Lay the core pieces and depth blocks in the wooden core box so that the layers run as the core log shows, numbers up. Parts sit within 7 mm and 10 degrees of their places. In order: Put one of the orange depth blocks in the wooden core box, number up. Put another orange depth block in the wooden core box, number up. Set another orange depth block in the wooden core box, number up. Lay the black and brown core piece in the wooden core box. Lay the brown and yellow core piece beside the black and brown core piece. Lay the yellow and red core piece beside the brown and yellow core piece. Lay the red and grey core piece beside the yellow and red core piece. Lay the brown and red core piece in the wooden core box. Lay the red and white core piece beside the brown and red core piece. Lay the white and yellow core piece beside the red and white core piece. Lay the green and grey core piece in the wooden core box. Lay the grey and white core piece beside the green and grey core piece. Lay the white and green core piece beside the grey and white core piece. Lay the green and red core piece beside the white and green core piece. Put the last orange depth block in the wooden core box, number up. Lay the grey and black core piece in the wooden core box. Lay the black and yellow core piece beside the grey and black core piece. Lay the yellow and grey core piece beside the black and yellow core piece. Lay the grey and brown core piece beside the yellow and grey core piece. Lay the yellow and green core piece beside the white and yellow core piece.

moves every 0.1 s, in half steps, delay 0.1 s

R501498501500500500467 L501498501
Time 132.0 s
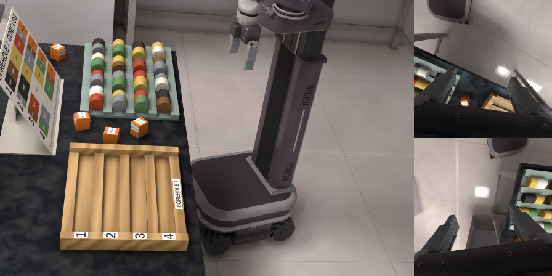C535 R474733852501600500539500408094e527630853 L557741693501600501539500408094e581633735

R510506498500498500500 L496486507497498503500
R523518494500494500500 L487466516494492509500
R538544490500482500500 L476440527492486514500
R551574485499468501500 L465416536490482518500
R556584483499460501500 L458402540487480521500
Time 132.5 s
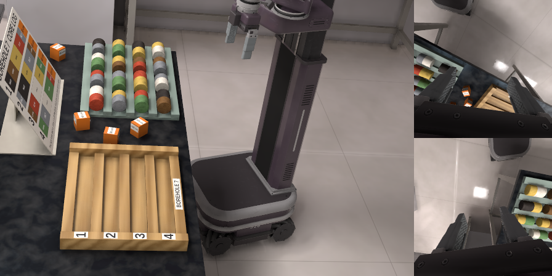C535 R480741849501600501548500413061e527631852 L552731697493600495546499411094e584629742

R559574480500456500500 L457400541486480523500
R569560475500446500500 L455400540487480524500
R585548468499436501500 L457400539487480524500
R579558471499444501500e506502489 L465412536490482521500e543484551
R556582480499466501500e450554471 L476434527493486516500e520490522
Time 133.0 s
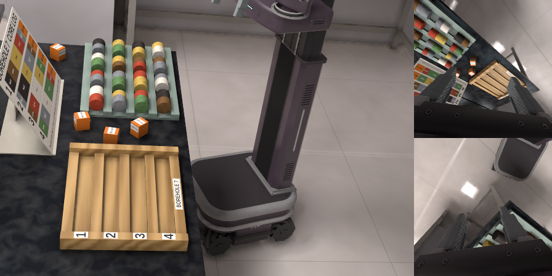C535 R499759843500600500585500447061e522635847 L540704707476594478563498422094e597622764

R531584488500486500500e433564474 L482460516496492510500e520498520
R513564496 L487484507e510504510
R501536499 L496496501e503502503
Le500498500
hold
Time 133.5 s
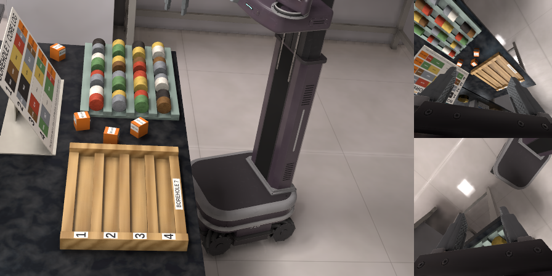C535 R505776840500600500590500456061e511649842 L536697710472592474567500426094e602621769

hold
hold
hold
hold
hold
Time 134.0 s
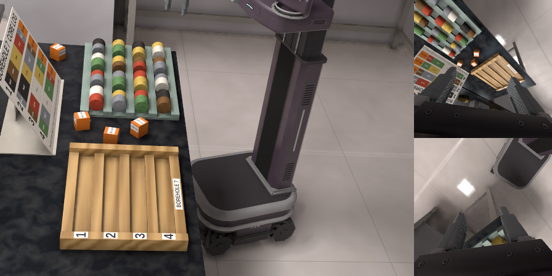C535 R505776841500600500590500456061e511649842 L537697710471592474567500425094e602621769

R501498501
hold
hold
hold
B502503500
B505508500
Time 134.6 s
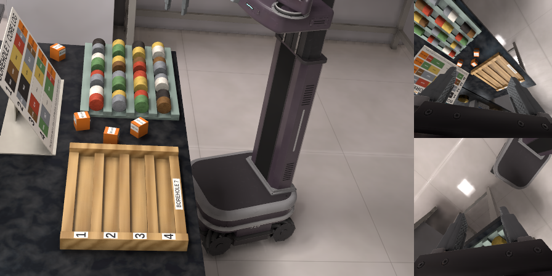C535 R505776841500600500590500456061e511649842 L537697710471592474567500425094e602621769

B508513501
B512518501
B515524501
B518529501
B520533502
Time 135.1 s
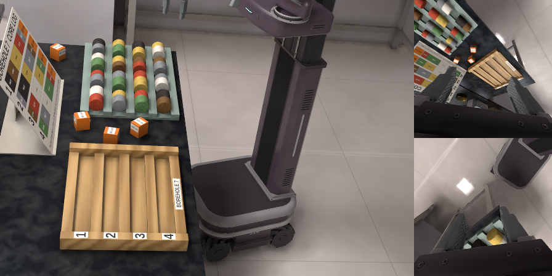C535 R503776829500600500590500456061e510649832 L535697699472592474567500426094e601621759

B523537502
B526541502
B528545502
B530549502
B533552502
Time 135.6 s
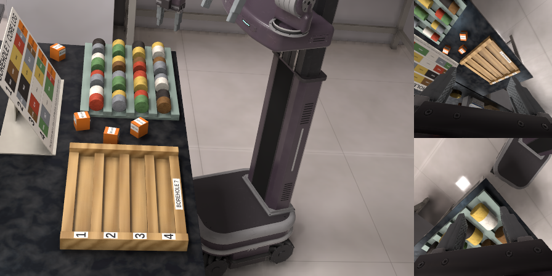C535 R499776803500600500590500457061e506649807 L532697672472592474567500426094e597621734

B534555502
B535557503
B536558503
B537560503
B538561503
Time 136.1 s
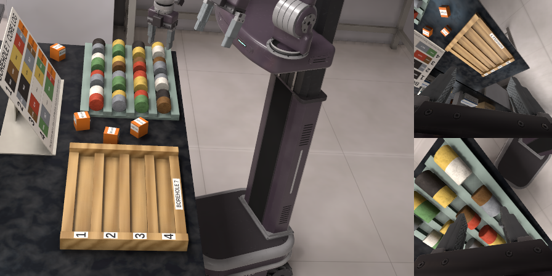C535 R494776765500600500591500458061e500649771 L528697635472592474568500427094e593621699

B539561503
B539561503
B538561502
B537560502
B536558503
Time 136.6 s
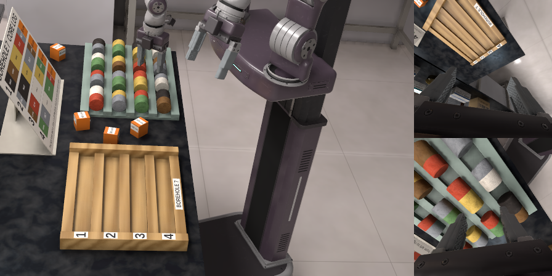C535 R488776724500600500591500459061e495649730 L523698595472592473569500427094e588621660

B535556503
B534554503
B532552502
B530549502
B528545502
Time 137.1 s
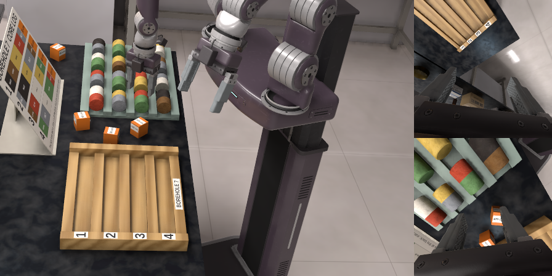C535 R483776688500600500592500460061e490649693 L520698559473592473570500428094e584621624

B526541502
B524537502
B521533502
B517529501
B514524501
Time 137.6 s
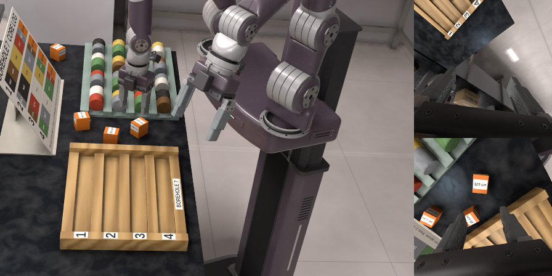C535 R480776663500600500592500460061e487649667 L518698534473592473570500429094e581621598

B512518501
B509513500
B505508500
hold
hold
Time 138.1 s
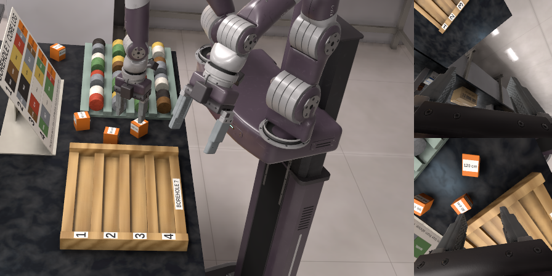C535 R479776654500600500592500461061e485649656 L517698525473592473570500429094e580621587

R500498506
R489498506500492500500
R475500509500484500500
R462502516500470500500e475506517 Le500502500
R452506523500458500500e455506517 Le500504500
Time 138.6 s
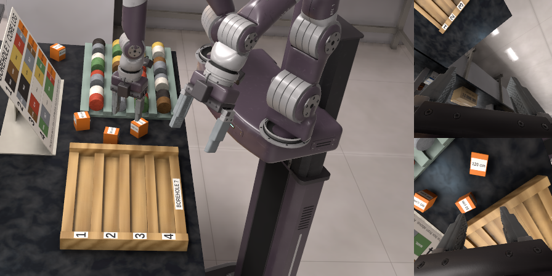C535 R475776656500600500595500469061e484649657 L518697525473592473570500429094e580621587

R454524522500460500500
R461548517500470500500
R476548510500484500500
R489534503e497538503 Le500498500
R497518500
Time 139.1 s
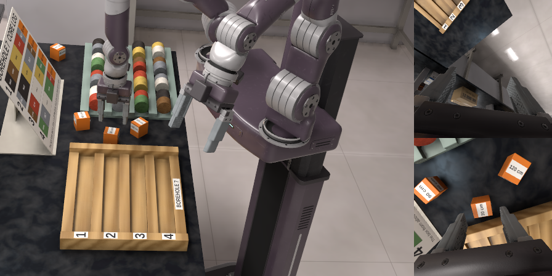C535 R466786660502600500600498495061e473658661 L517697525473592473570500429094e580621587

R501504499
hold
hold
hold
hold
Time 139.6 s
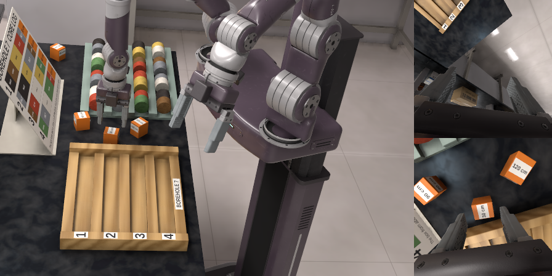C535 R466788660501600500600499495061e473660661 L517697525473592473570500429094e580621587

hold
R504498499
hold
hold
R500514500501498501500
R500532500
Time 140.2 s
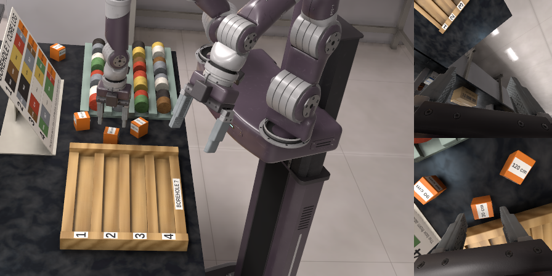C535 R466788659501600500600499495061e473660661 L517697525473592473570500429094e580621587

R501542499
R501544499
R501532501
R501514501
R500502500
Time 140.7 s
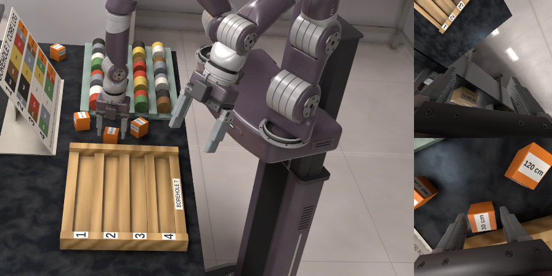C535 R466798659500600501600500496061e475671661 L517697525473592473570500429094e580621587

hold
hold
R501498501500500500472
R501500501
hold
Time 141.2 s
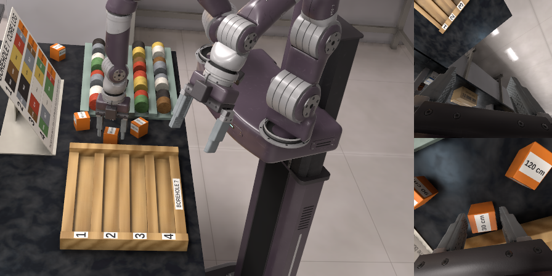C535 R466799659500600501600500496044e475672661 L518697525473592473570500429094e580621587

hold
hold
hold
R500482500
R501460499
R503434497
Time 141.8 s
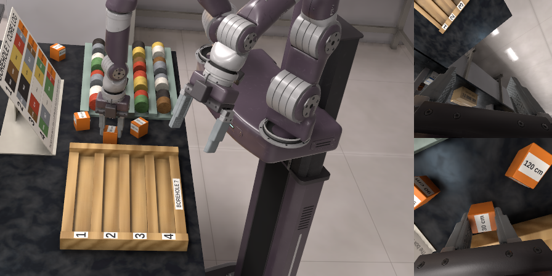C535 R465796659500600501600500496042e475670661 L517697525473592473570500429094e580621587

R499418493e490420493 Le500502500
R493432476499496499500e480434478 Le500504500
R485460458499494499500e488464466 Le501504501
R480474446499492499500
R470484428499488499500
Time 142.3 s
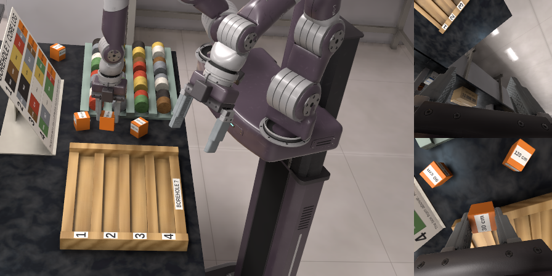C535 R462780653500600500600500499042e474654656 L517697525473592473570500429094e580622587

R458492408499486501500
R458510406499486501500
R464526417497488500500
R475534448
R490536479499498501500
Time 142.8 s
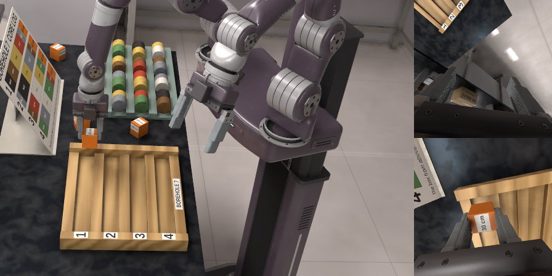C535 R452782630501600500599499511042e475658642 L517698525473592473570500429094e580622587

R500522497
R503506503
hold
hold
R500512506
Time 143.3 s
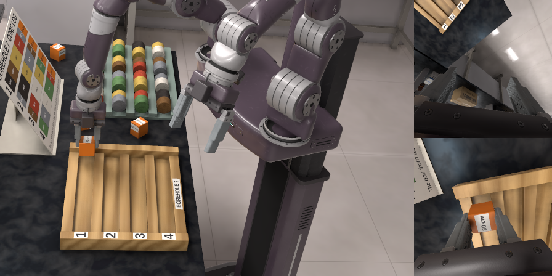C535 R451787629500600500599500511042e473663640 L518697525473592473570500429094e580622587

R497526511503500500500
R497524511
R500518506
R503514503
R503512503
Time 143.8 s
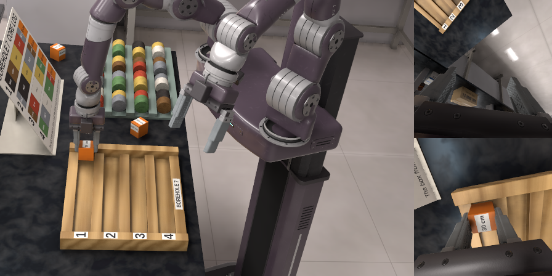C535 R451792631501600501599499511042e471668640 L517697525473592473570500429094e580622587

R500512503
R501514504
R501512507
R500506508
hold
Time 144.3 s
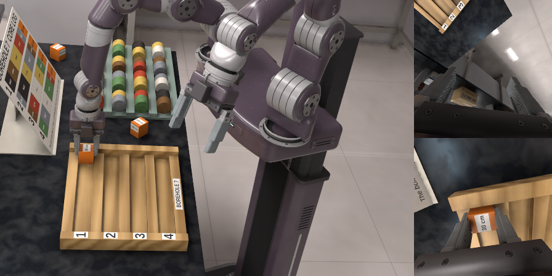C535 R451796632500600501599499511042e469671640 L517697525473592473570500429094e580622587

hold
hold
R501500501500500500519
hold
hold
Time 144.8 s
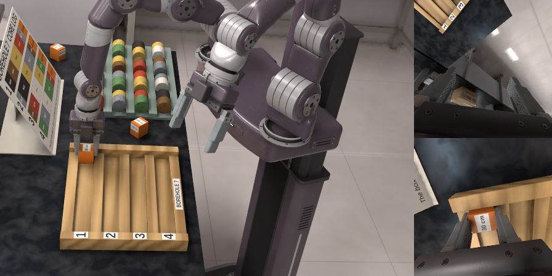C535 R451796632500600501599499511056e469672640 L518697525473592473570500429094e580622587

R501498501
R501494501
R501474501
R500454508500498500500
R495444542500494500500
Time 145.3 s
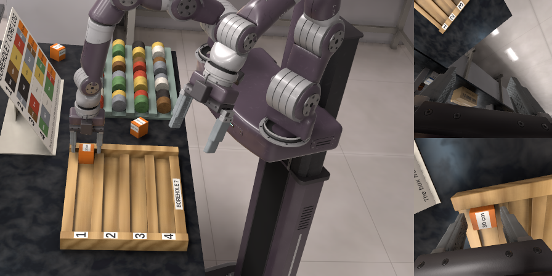C535 R450793633500600501599500511061e470670640 L517697525473592473570500429094e580622587

R487446579500488500500
R478464608499480499500
R474484626499474499500
R473498633500472500500
R474508626501474501500
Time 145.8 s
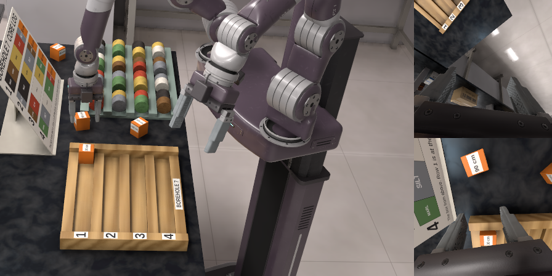C535 R445783658501600499596500528061e469660659 L517697525473592473570500429094e580622587

R482518595503482500500
R491522558503492500500
R496514527
hold
hold
